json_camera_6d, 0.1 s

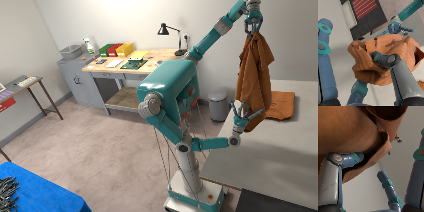R 477 -10 1251, 26 -96 -12, -72 -11 -68, 35, tips 0 -24 123, 93 0 111, 0 24 123, -94 0 110. L 472 -346 1137, 0 100 -8, -94 2 33, 0, tips 0 9 125, 76 0 122, 0 -4 127, -75 0 122. Base. Camera 2000, -23 -81 -54
{"right": {"position": [0.477, -0.010, 1.251], "rotation": [-0.640, -0.262, 0.723, -0.723, -0.115, -0.682], "gripper": 0.035, "thumb": [0.000, -0.024, 0.123], "index": [0.093, 0.000, 0.111], "middle": [0.000, 0.024, 0.123], "ring": [-0.094, 0.000, 0.110]}, "left": {"position": [0.472, -0.346, 1.137], "rotation": [-0.335, -0.074, -0.939, -0.942, 0.024, 0.334], "gripper": 0.000, "thumb": [0.000, 0.009, 0.125], "index": [0.076, 0.000, 0.122], "middle": [0.000, -0.004, 0.127], "ring": [-0.075, 0.000, 0.122]}, "base": [0.000, 0.000, 0.000]}

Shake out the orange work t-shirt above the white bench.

{"right": {"position": [0.477, -0.018, 1.246], "rotation": [-0.639, -0.262, 0.723, -0.723, -0.115, -0.681], "gripper": 0.037, "thumb": [0.000, -0.026, 0.123], "index": [0.096, 0.000, 0.108], "middle": [0.000, 0.026, 0.124], "ring": [-0.097, 0.000, 0.108]}, "left": {"position": [0.472, -0.346, 1.137], "rotation": [-0.335, -0.075, -0.939, -0.942, 0.024, 0.334], "gripper": 0.000, "thumb": [0.000, -0.022, 0.098], "index": [0.076, 0.000, 0.121], "middle": [0.000, 0.044, 0.079], "ring": [-0.075, 0.000, 0.122]}, "base": [0.000, 0.000, 0.000]}
